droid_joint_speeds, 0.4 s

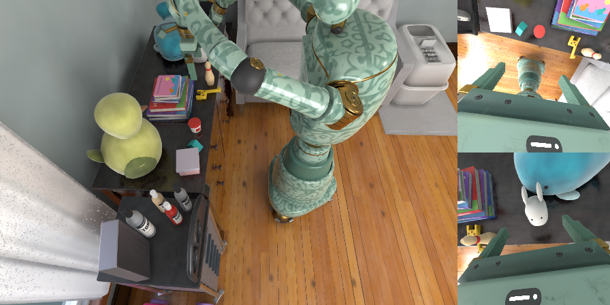R joints 83 74 -76 91 99 -67 29, 572 -465 1049, 56 8 -82, 13 -99 0, 110. L joints 125 10 -95 62 163 -131 101, 520 64 1256, 0 0 -100, 0 -100 0, 110. Torso joints 354. Camera 318 780 1833, 9 -53 -84, -100 -7 -6

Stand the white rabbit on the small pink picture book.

[-0.03, 0.00, -0.01, -0.03, -0.02, 0.08, -0.05, 0.00, 0.00, 0.00, 0.00, 0.00, 0.00, 0.00, 0.00, 0.00, 0.000]
